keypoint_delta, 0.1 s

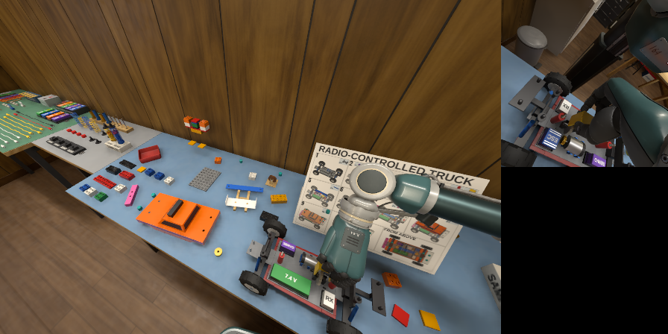R 193 433 122, -3 100 1, -43 -1 -90, 8, tips 15 32 124, 15 64 125, 7 45 63, -10 43 56, -22 42 51. Base. Camera 1393, 0 67 74, 100 0 0

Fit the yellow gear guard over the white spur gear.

R500512499495501495502501509t502509497i501491497m500499501r500500500l501499501 B500500500
